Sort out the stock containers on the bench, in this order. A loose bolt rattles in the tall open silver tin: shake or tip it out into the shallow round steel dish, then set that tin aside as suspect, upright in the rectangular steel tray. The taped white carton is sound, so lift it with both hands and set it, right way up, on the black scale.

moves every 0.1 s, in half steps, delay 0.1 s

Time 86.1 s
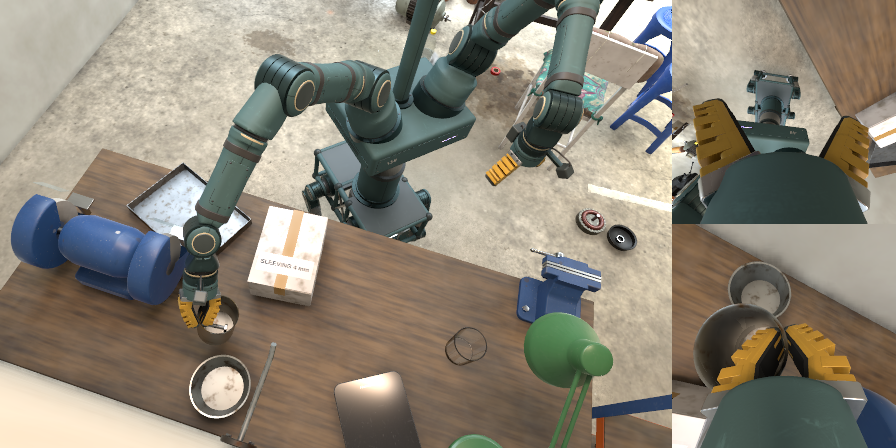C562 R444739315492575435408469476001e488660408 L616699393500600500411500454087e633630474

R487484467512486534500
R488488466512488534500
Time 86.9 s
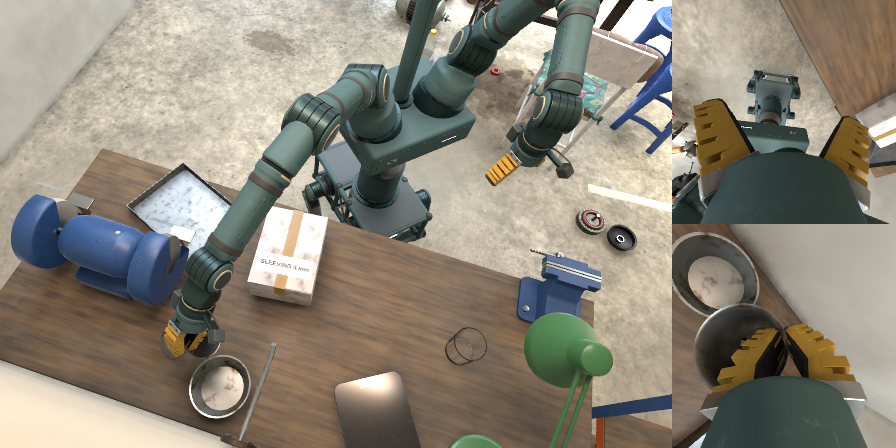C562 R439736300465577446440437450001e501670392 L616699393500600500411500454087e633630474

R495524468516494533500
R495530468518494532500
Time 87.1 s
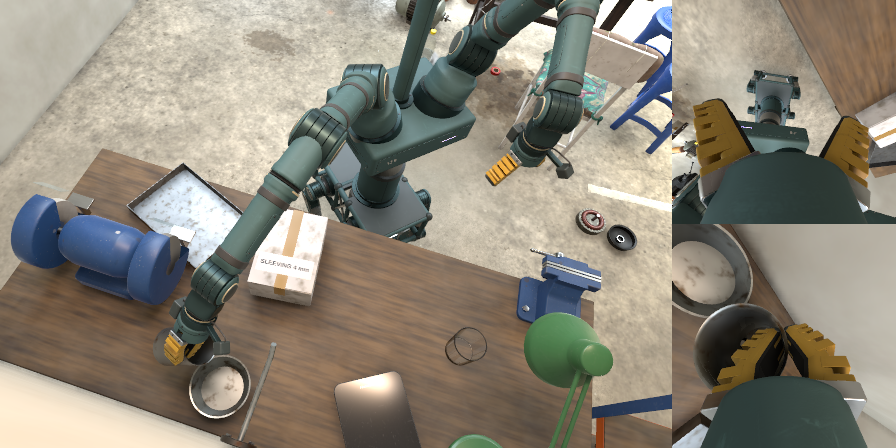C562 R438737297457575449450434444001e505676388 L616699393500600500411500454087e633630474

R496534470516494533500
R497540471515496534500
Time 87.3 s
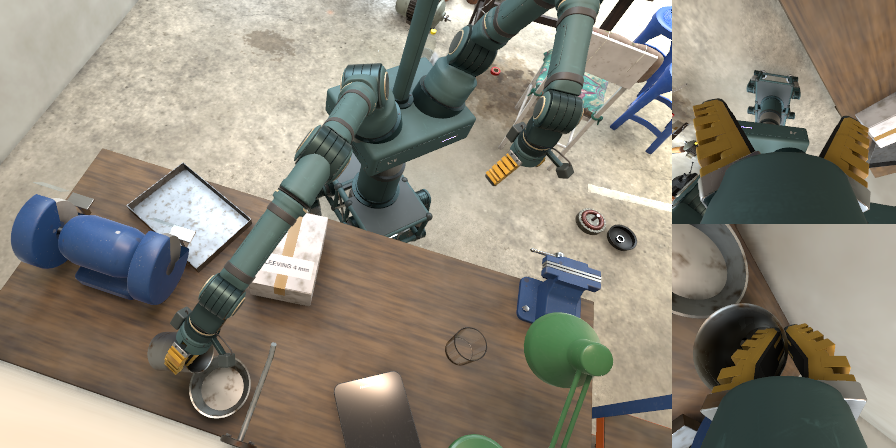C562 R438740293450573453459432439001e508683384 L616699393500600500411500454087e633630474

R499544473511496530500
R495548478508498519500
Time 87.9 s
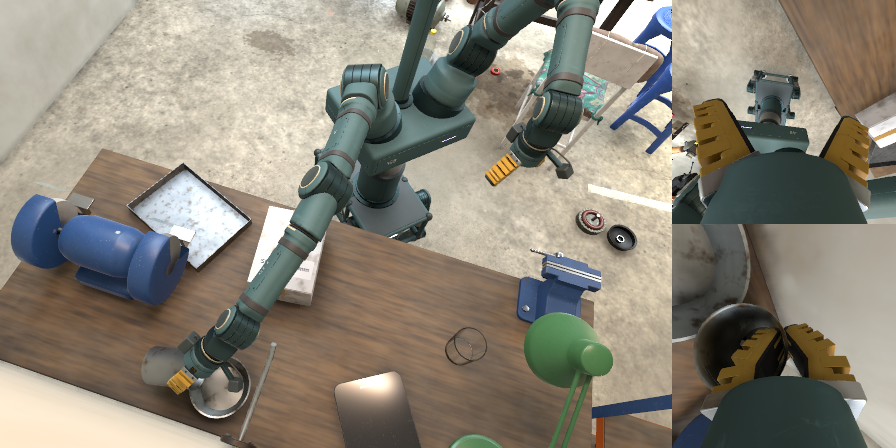C562 R436752286435564458477431431001e510703378 L616699393500600500411500454087e633630474

R500500500500500503500
R505500496501500514500
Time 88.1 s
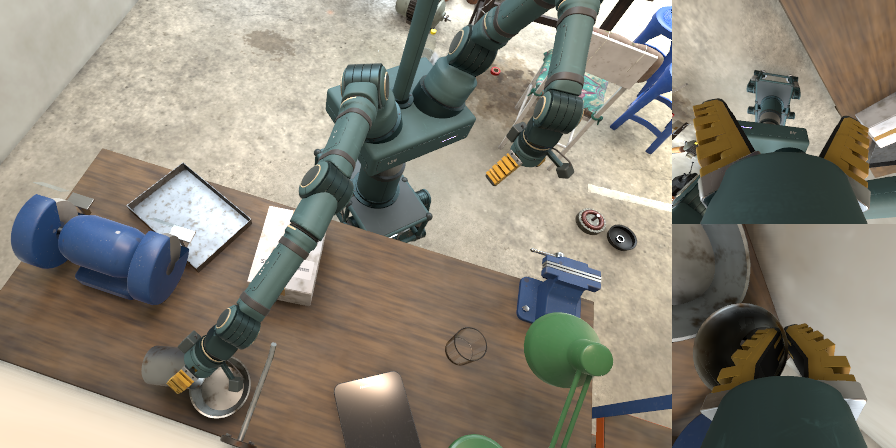C562 R437752287435564458477431432001e510703378 L616699393500600500411500454087e633630474

R513496494504500527500
R518496493506500533500
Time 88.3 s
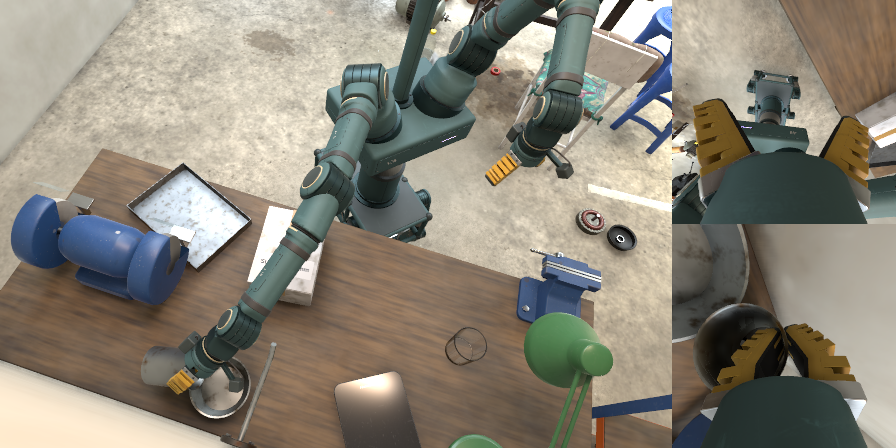C562 R437752286433561458480430431001e512704378 L616699393500600500411500454087e633630474

R517496492505500535500
R512498493503502533500
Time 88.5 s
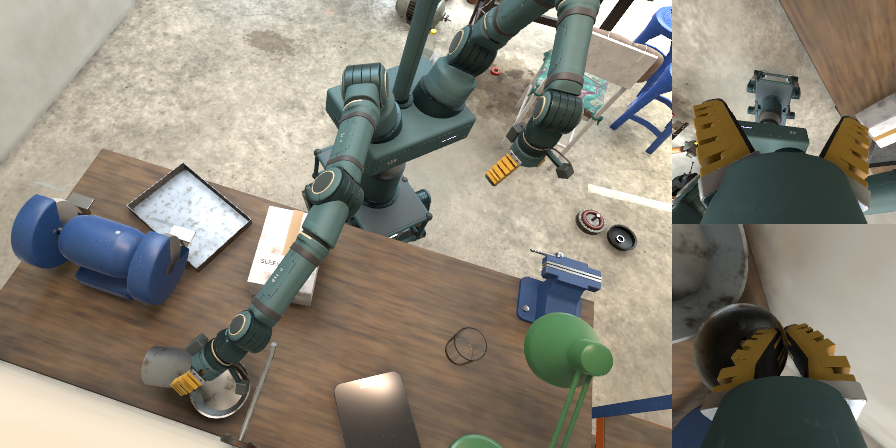C562 R439752285426553459489430430001e517706376 L616699393500600500411500454087e633630474

R515500493505500535500
R516502495503500533500
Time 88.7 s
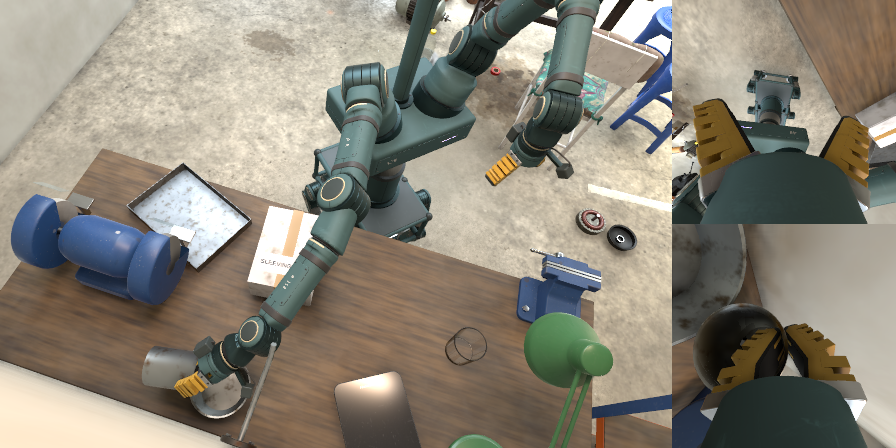C562 R440751285420544460497430429001e521711375 L616699393500600500411500454087e633630474

R516500495503500529500
R512500498502500522500
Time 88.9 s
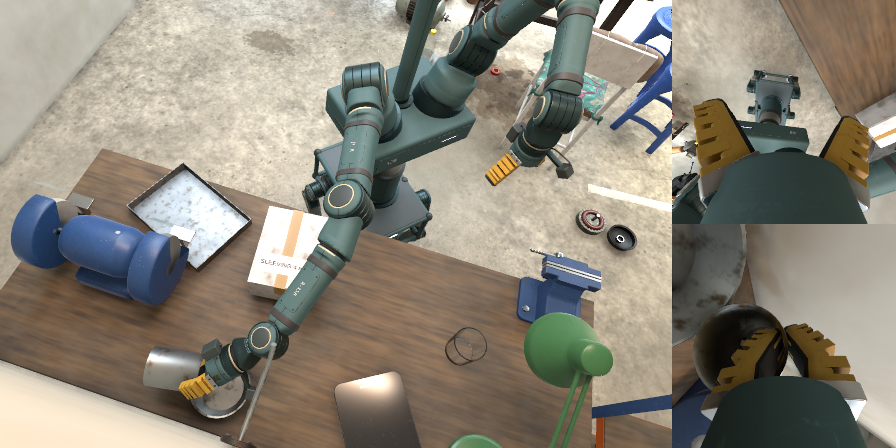C562 R442752284415534461506431428001e525716375 L616699393500600500411500454087e633630474

R512502498502500519500
R510502500502500519500
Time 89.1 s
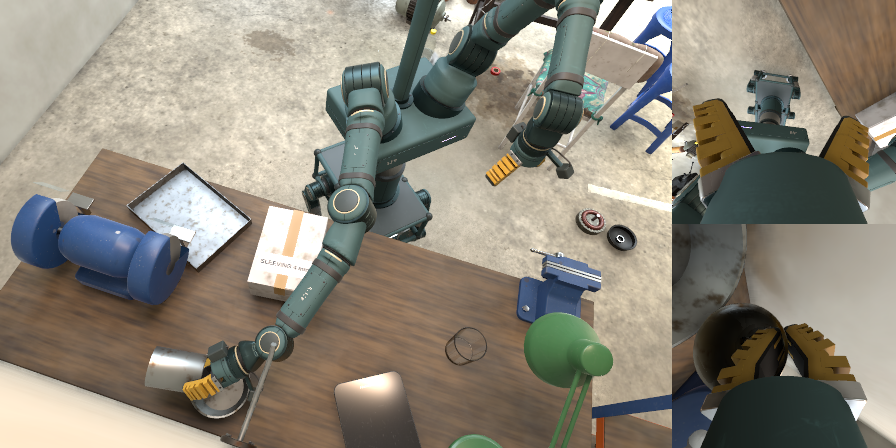C562 R443752284412527461512432427001e527719375 L616699393500600500411500454087e633630474

R509502498502500519500
R509502498503500516500
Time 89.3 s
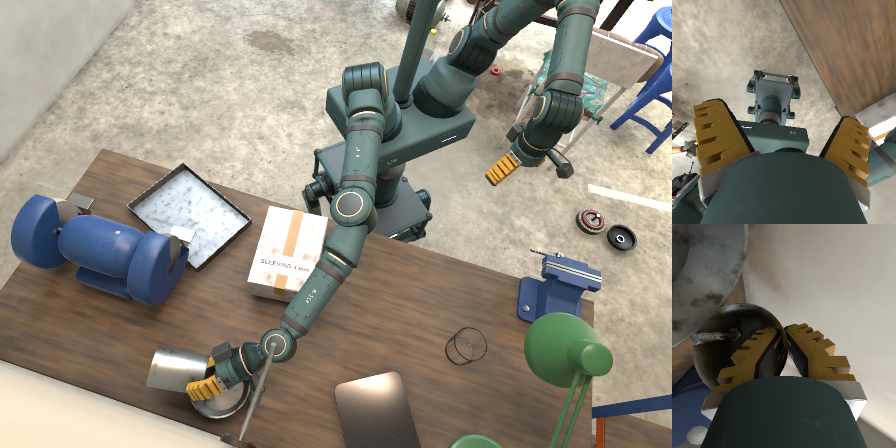C562 R444752284410521461517434427001e528723375 L616699393500600500411500454087e633630474

R510502500503500516500
R510502500501500517500
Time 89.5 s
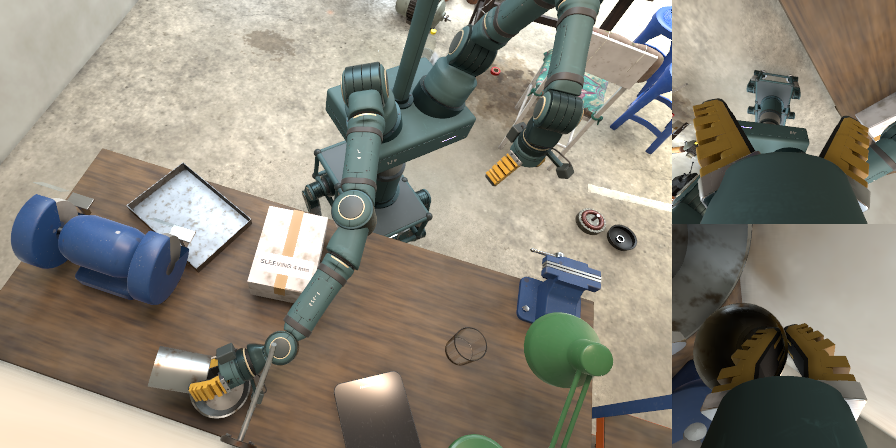C562 R445752283409516461521436426001e528725375 L616699393500600500411500454087e633630474

R512504498501500517500
R507504499503500516500
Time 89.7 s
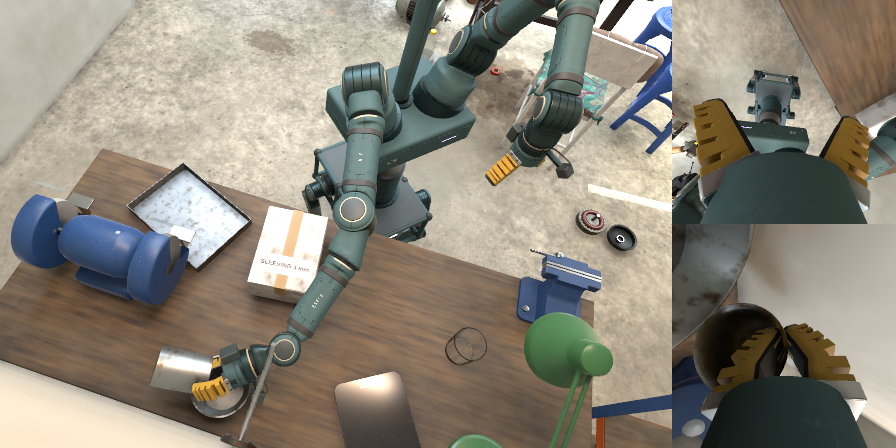C562 R447752283408510461525438426001e529728375 L616699393500600500411500454087e633630474

R506502501503500513500
R504500499502500509500
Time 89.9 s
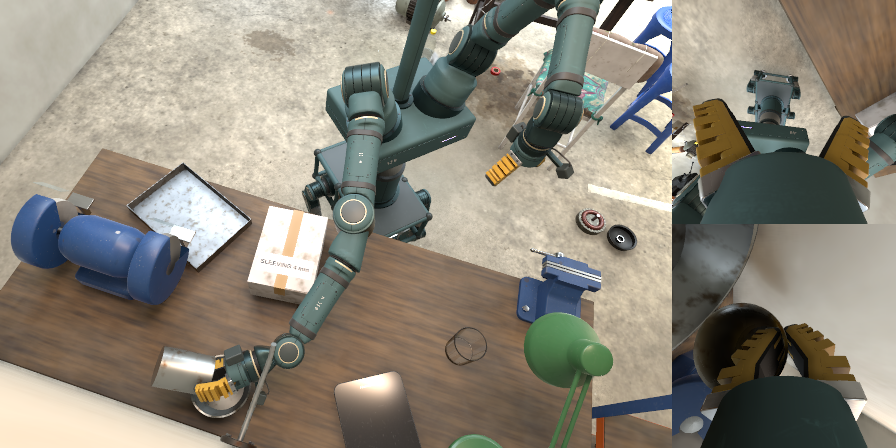C562 R448753283408505461528440425001e529730376 L616699393500600500411500454087e633630474

hold
R498500501
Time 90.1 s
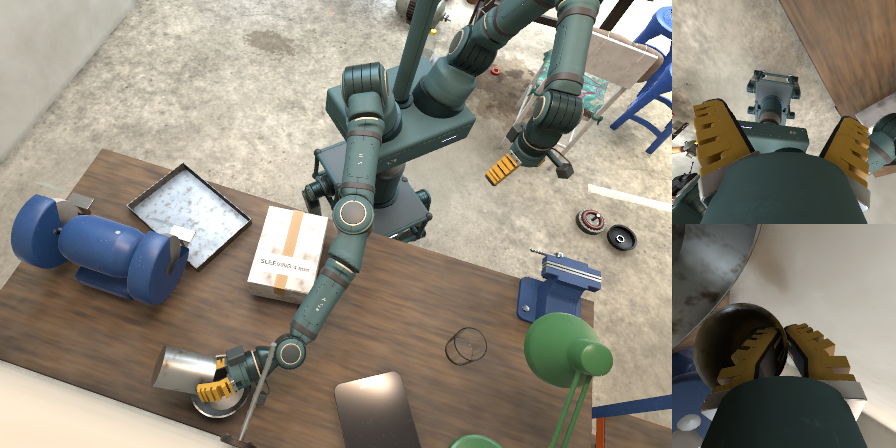C562 R448753283408502461530441425001e528732376 L616699393500600500411500454087e633630474

hold
hold
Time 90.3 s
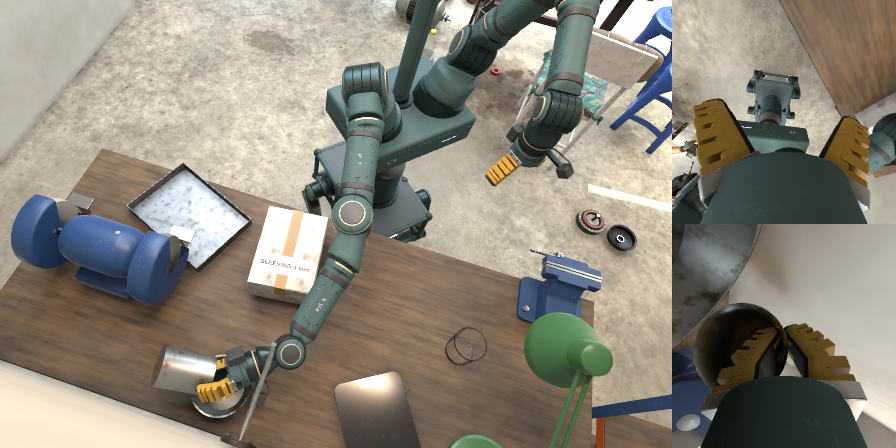C562 R448753283408502461530442425001e528732376 L616699393500600500411500454087e633630474

R503484503498500491500
R506468508498500481500
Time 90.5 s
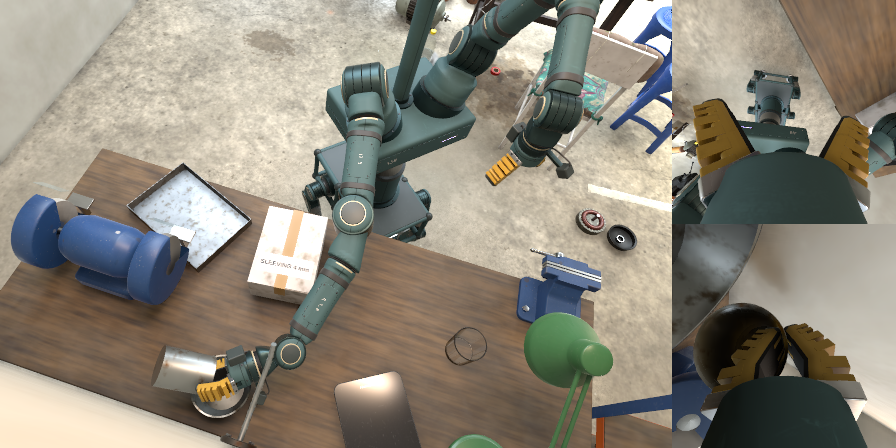C562 R448753283408502461531442425001e528732376 L616699393500600500411500454087e633630474

R510458510497502471500
R510458510495502465500
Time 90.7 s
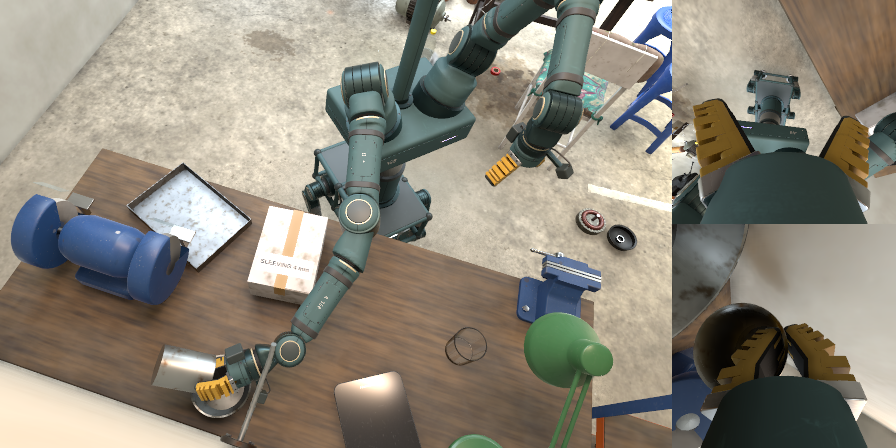C562 R449750284408508461527439426001e533727375 L616699393500600500411500454087e633630474

R509458511496500463500
R511458517496500463500e518400501
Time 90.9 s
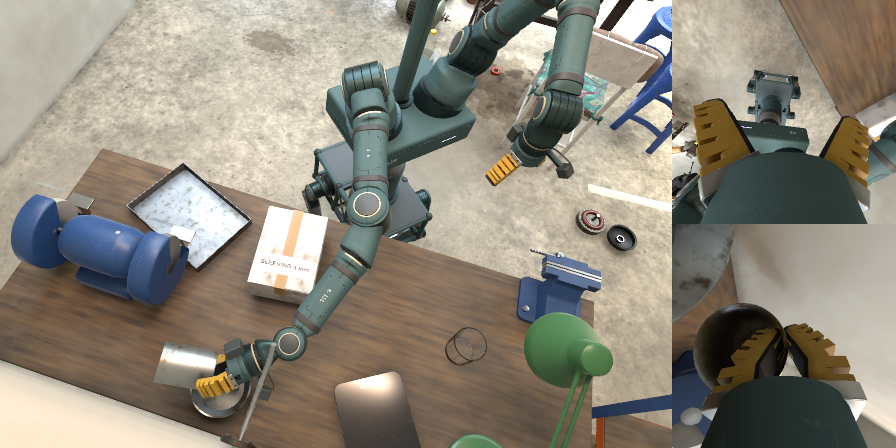C562 R450745285410519461518435427001e537718374 L616699393500600500411500454087e633630474

R513456523496500463500e512396508
R513458528497500464500
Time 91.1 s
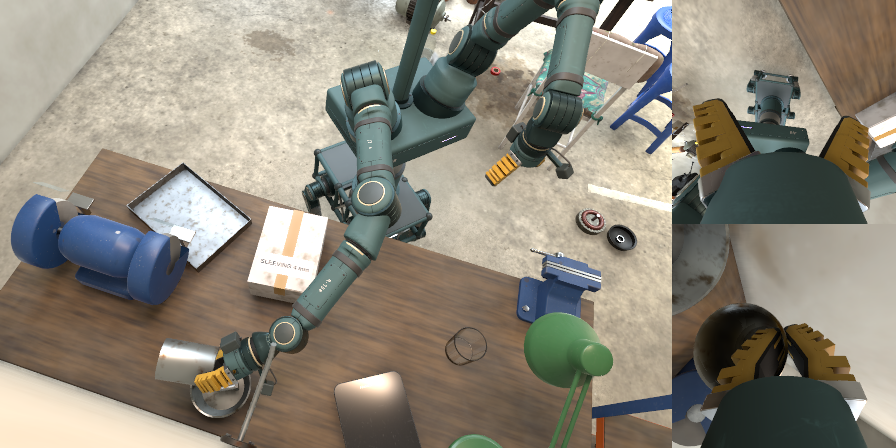C562 R451740287413531461508431428001e539707374 L616699393500600500411500454087e633630474

R512460537497500464500
R511462545496500463500
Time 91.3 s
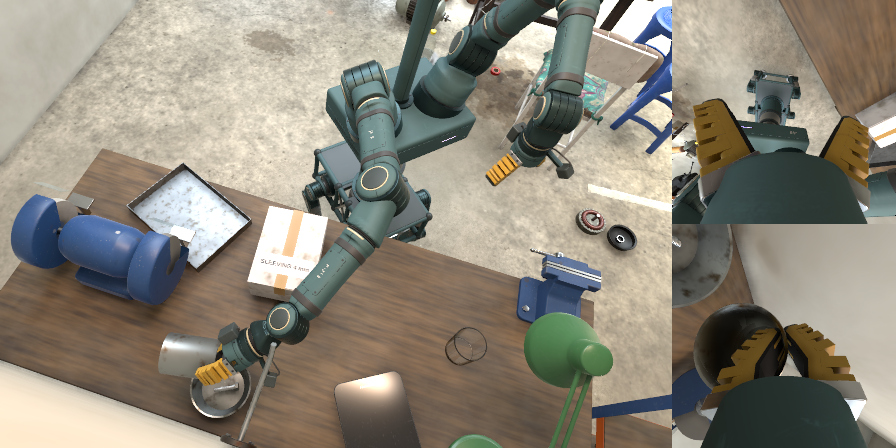C562 R452736290418542460499430429001e540695376 L616699393500600500411500454087e633630474

R511464555496500463500
R510468561496500463500
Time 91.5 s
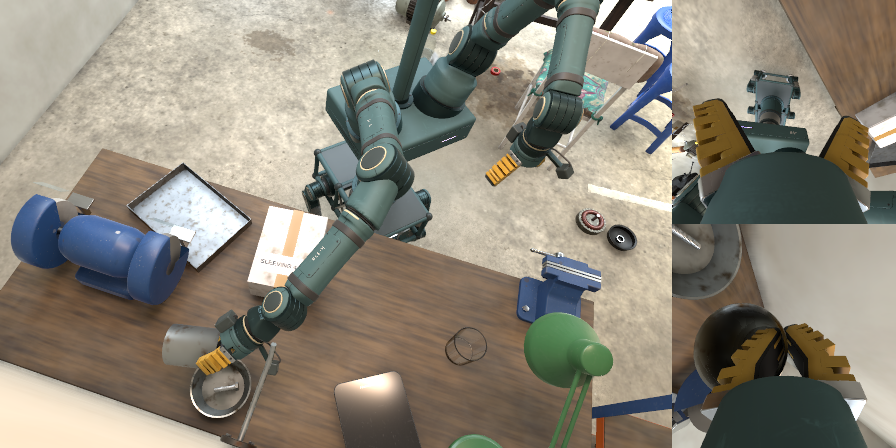C562 R453732295425552459489429430001e538681380 L616699393500600500411500454087e633630473

R510472567496502463500
R507476576496502463500
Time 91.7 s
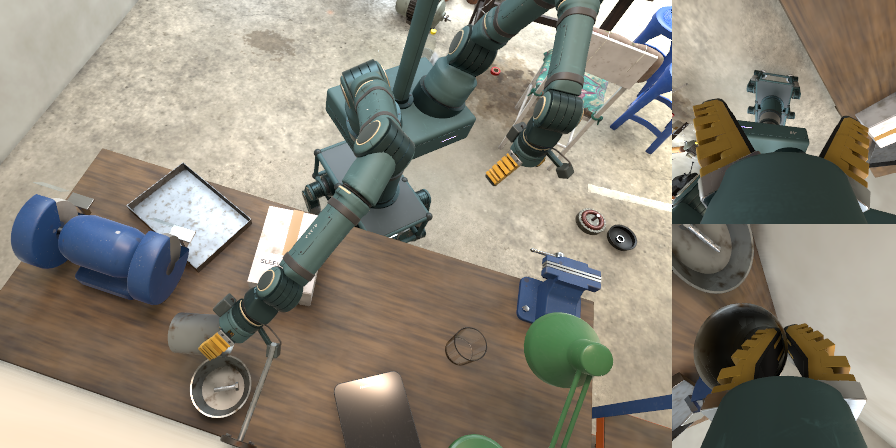C562 R455728301433561458479430432001e535669385 L616699393500600500411500454087e633630473

R505482580497500464500
R502484586497500464500
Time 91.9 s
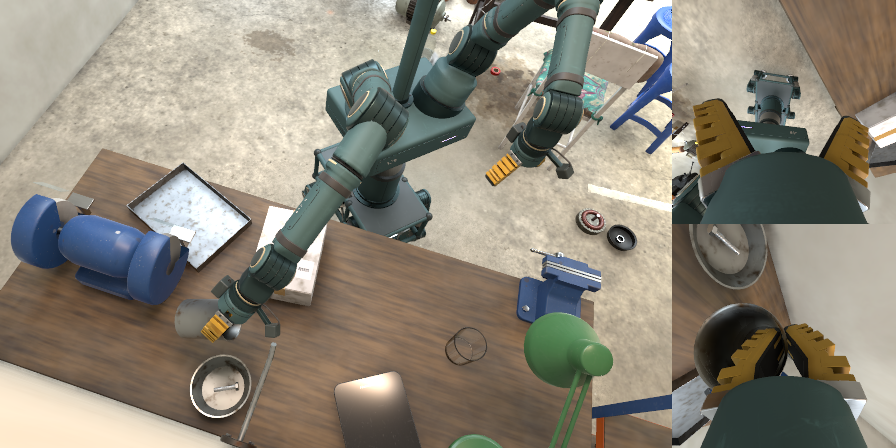C562 R456725309442569457469432433001e530657393 L616699393500600500411500454087e633630473

R500490592497500461500
R498494597497500461500
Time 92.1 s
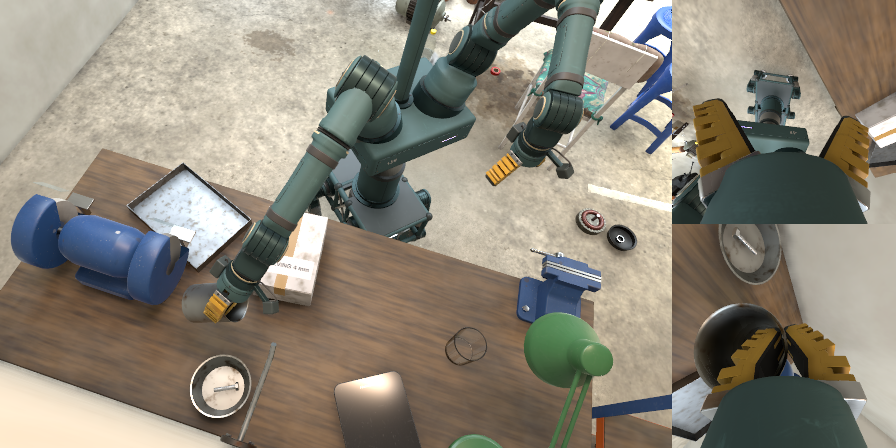C562 R457724319452576455460436434001e522648403 L616699393500600500411500454087e633630473

R494498602496500463500
R493502603496500463500
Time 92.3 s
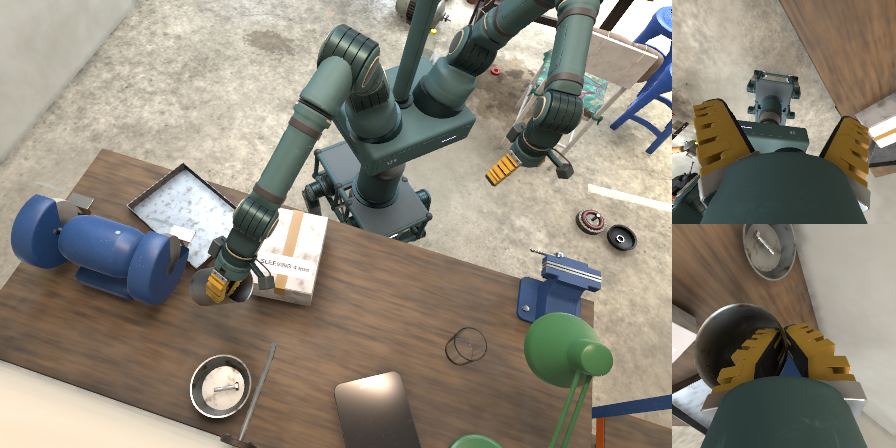C562 R457723329464581454451442435001e514641413 L616699393500600500411500454087e633630473

R490506603497502461500
R486510601498502463500
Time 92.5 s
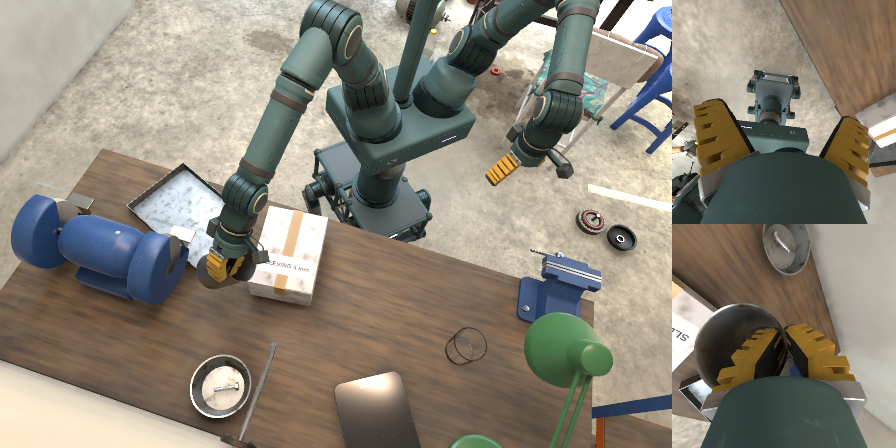C562 R457723340476584452444447436001e506637425 L616699393500600500411500454087e633630473

R482514602496504463500
R479518596492506465500
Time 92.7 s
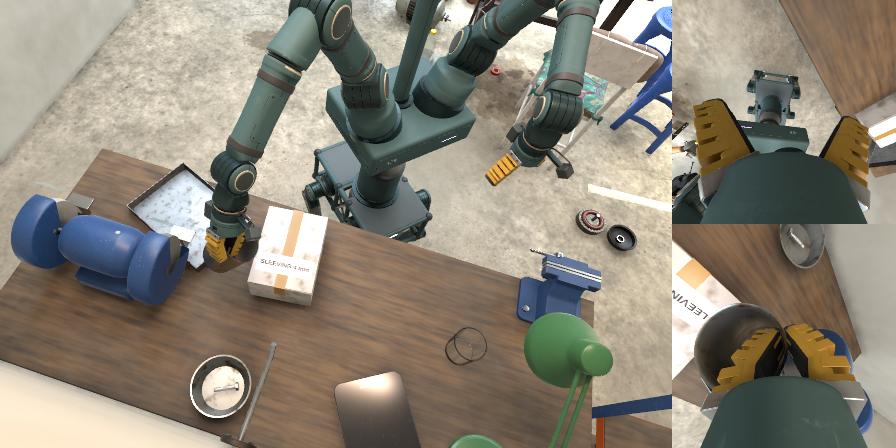C562 R456724351487586451437455437001e502635433 L616699393500600500411500454087e633630473

R476522591491510463500
R473522588491512463500
